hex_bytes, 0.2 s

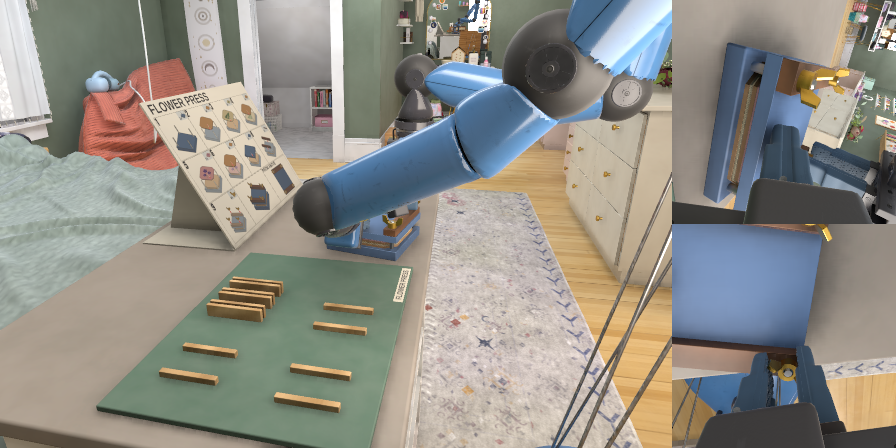R 134 289 875, -1 100 0, 17 0 99, 22. L 37 303 801, 27 43 86, 13 -90 41, 0. Base. Camera 362, -1 36 93, 100 2 0

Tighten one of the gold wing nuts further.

82F7EB7FF7FA8297ACDFC800800800800800800FEB800800800
